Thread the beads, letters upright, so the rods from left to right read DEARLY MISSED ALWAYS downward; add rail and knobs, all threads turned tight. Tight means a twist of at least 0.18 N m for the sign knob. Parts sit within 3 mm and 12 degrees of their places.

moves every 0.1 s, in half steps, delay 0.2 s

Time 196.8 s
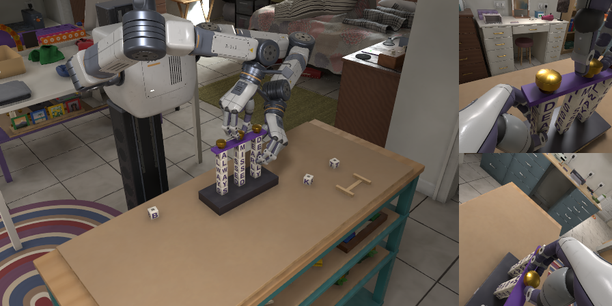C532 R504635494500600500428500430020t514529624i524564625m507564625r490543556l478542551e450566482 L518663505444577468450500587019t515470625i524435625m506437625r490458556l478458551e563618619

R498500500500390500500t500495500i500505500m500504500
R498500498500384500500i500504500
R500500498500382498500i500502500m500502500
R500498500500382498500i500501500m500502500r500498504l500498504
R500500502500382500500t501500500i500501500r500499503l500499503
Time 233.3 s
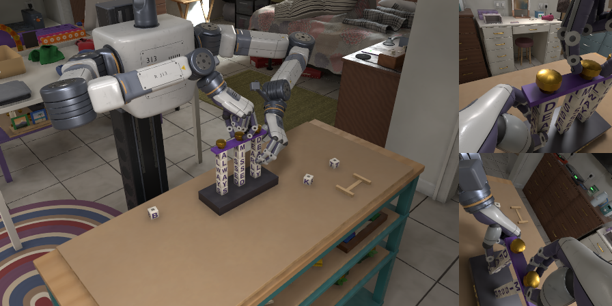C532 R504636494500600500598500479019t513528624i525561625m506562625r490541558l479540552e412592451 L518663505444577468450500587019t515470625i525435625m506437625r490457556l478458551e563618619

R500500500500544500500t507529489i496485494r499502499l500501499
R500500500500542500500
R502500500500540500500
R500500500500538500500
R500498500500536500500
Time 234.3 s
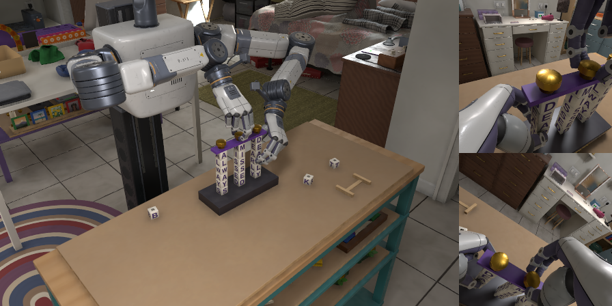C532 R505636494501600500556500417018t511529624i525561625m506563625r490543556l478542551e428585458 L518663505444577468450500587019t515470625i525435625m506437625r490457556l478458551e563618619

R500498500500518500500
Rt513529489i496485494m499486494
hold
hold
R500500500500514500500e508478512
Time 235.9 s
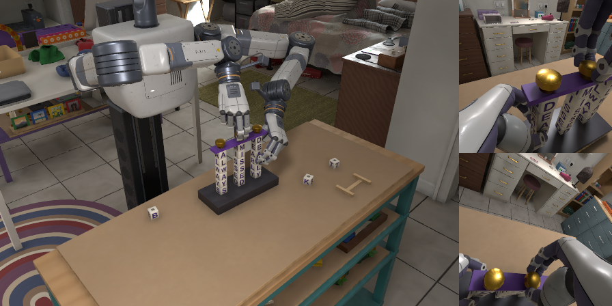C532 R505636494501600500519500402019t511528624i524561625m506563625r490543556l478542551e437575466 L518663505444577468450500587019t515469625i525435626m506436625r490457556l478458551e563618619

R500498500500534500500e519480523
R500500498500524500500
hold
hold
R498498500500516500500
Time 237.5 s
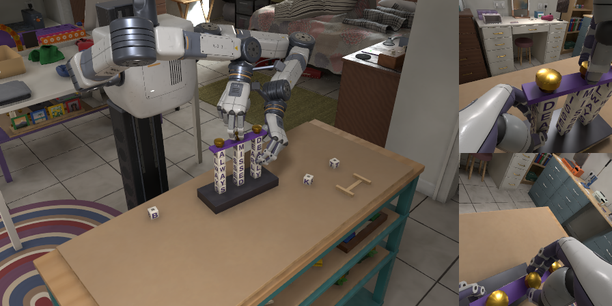C532 R504636494500600500471500404018t509528624i524559625m504564625r490543556l478542551e445567476 L518663505444577468451500587019t515469625i525435626m506436625r490457556l478458551e563618619

Rt501497500i500504500m499503500 Lt500503500i500497500m500497500
Rt502496500i500506500m500505500 Lt500505500i500495500m500496500
Rt505492500i500513500m501510500r500498504l501498503 Lt500511499i500491499m500491499r500501502l500500503
Rt507493500m501507500r500499504l500499503 Lt500509500i499494500m500493500r500502506l500501503
Rt505497500i500507500m501504500r500498507l500499504 Lt500505500i499498500m500497500r500500505l501502506
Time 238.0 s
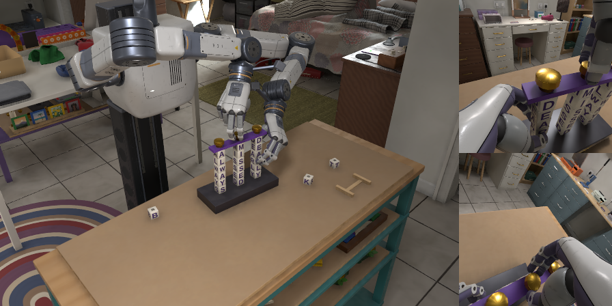C532 R504636494501600500470500405027t508524624i524564625m504568625r490543556l478542551e445567476 L518663505444577468451500587027t515473625i525430626m506431626r490457556l478458551e563618619

Rt503501500m501500500r500500504l500499502 Li499502500m500501500r500501503
Rl501497504 Lr500500502l500500503
R500498500r500500502l501498503 L502498500r500500502l500500502
R500486500r500500502l501499503e494476512 L506492504r500500502l500500502
R496474496r500500502e487458519 L514482507r500500502
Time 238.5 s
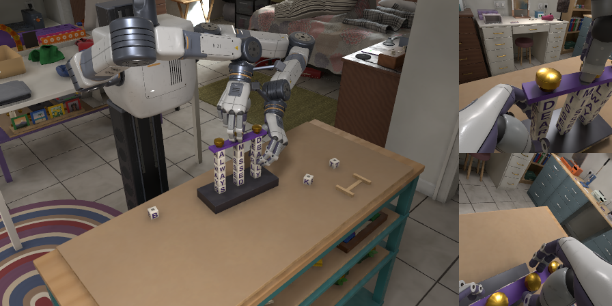C532 R504636494501600500470500405038t514520624i524573625m506573625r490541562l478539556e445567476 L518663505444577468450500587037t515479625i524427625m506427625r490459562l478460557e563618619

R483464483r500500502e472460505 L525464515r500500502
R469464465l500501501e455474484 L537448523r500500502
R450476440r500499501e435486464 L545436526
R437486422e419480463 L551428528r500501501
R429492415e409474469 L555424528
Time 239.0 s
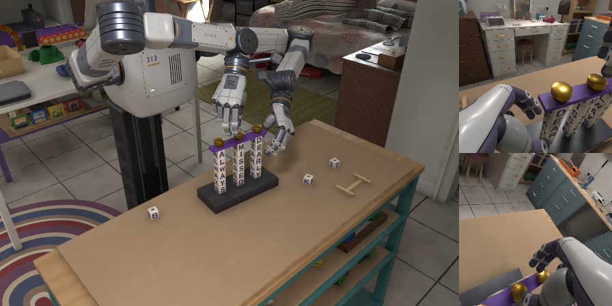C532 R500629489501600500470500405038t514520624i524573625m506573625r490541565l479539559e439560477 L524654509444577468450500587037t515479625i524427625m506427625r490459565l478460559e563614624

R429492417e409482469 L553426530
R429492417e409498465 L551430530
R431492415e409508467 L545436526
R429492413 L535454519
R431492415 L520470511
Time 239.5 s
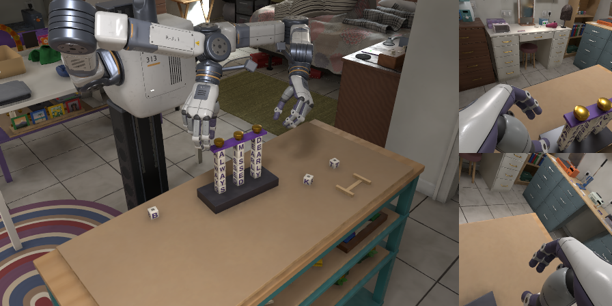C532 R482627467501600500470500405038t514520624i524573625m506573625r490540566l478539559e416556467 L538636516444577468450500587037t515479625i524427625m506427625r490460566l478460559e560606635

R433492418 L510486504
R437494426i500501500e423516487
R454496446t501505500i500499500m500497499r500500499 L500500500
R471496465t501500500i500501500m500499500r500500501
R487498482t501504500i500498500m500498500r500500499
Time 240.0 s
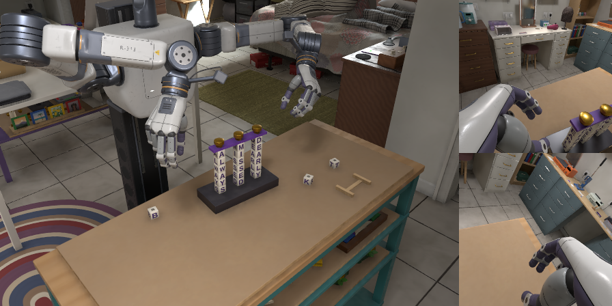C532 R465625446501600500470500405038t514521624i524573625m506573625r490540566l478539559e393561461 L542630518444577468450500587037t515479625i524427625m506427625r490460566l478460559e559605638

Rt500498500i500499500m500501500r500500501
hold
hold
hold
hold
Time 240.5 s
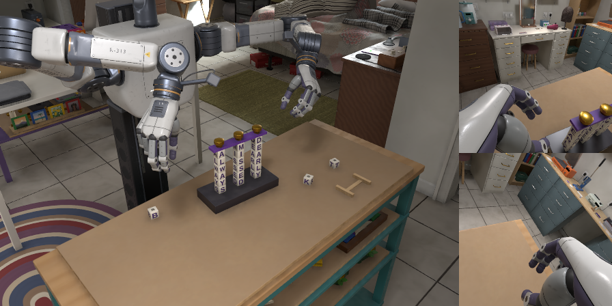C532 R463624443501600500470500405035t515522624i524572625m506572625r490540566l478539559e388562460 L542630518444577468450500587037t515479625i524427625m506427625r490460566l478460559e559605638

hold
hold
hold
hold
hold
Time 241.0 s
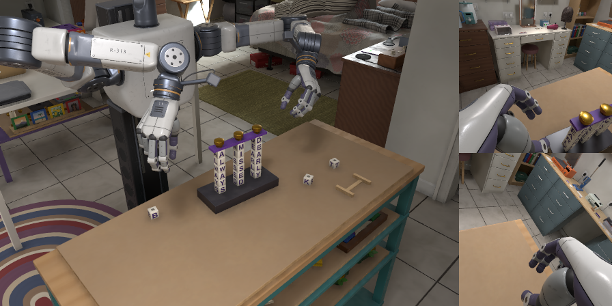C532 R463625443500600500470500405036t515521624i524572625m506572625r490540566l478539559e388562460 L541630518444577468450500587037t515479625i524427625m506427625r490460566l478460559e559605638

done
